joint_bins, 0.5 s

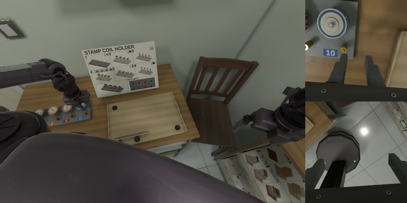R joints -35 129 36 131 -65 19 159, 371 -241 293, 0 0 -100, 0 -100 0, 110. L joints 69 95 -101 100 -58 -4 -51, 307 514 91, 0 0 -100, 57 -82 0, 30. Torso joints 849. Base. Head 22 58. Camera 117 28 725, 49 20 -85, 38 -93 0

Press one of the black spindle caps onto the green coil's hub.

129 128 128 129 128 128 128 255 156 80 112 131 114 116 179 69 128 128 128 128 128 128
